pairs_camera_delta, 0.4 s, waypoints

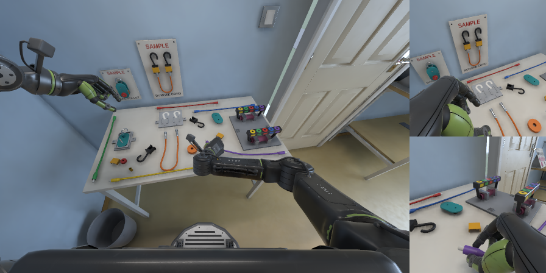R 23 38 691, -23 5 97, 81 -54 22, 3, tips 17 34 124, 16 59 125, 6 44 64, -10 41 57, -22 41 51. L -298 -110 452, 50 51 70, 9 77 -63, 22, tips 15 -21 125, 15 -72 125, 6 -44 74, -10 -40 66, -21 -39 60. Base. Head 0 50. Camera 1386, 0 -64 -77

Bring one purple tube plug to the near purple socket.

R: position x=+14 y=-44 z=-54 rotation rx=+4.6 ry=+1.0 rz=-16.3 grip=-3 thumb thumb_x=+0 thumb_y=+10 thumb_z=-3 index index_x=+2 index_y=-10 index_z=-3 middle middle_x=+0 middle_y=+1 middle_z=-1 ring ring_x=+0 ring_y=+1 ring_z=-1 little little_x=+0 little_y=+0 little_z=+0 | L: position x=+0 y=+0 z=+0 rotation rx=+0.0 ry=-0.1 rz=+0.0 thumb thumb_x=+1 thumb_y=+0 thumb_z=+0 index index_x=+0 index_y=+0 index_z=+0 middle middle_x=+0 middle_y=+0 middle_z=+0 ring ring_x=+0 ring_y=+0 ring_z=+0 little little_x=+0 little_y=+0 little_z=-1 | base forward=+0 left=+0 turn_left=+0.0
